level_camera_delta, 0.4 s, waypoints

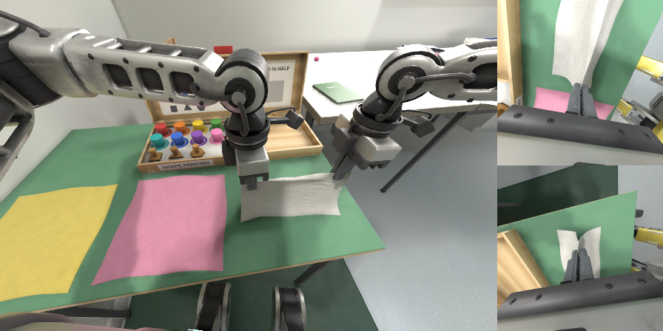R 204 289 247, -5 100 -1, 15 0 -99, 2. L 6 288 218, 6 100 1, 15 0 -99, 2. Base. Head 4 47. Camera 386, 0 73 68, 100 0 0

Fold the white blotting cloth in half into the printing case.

R500460508500500500501 L499462508500500500498 B500500500
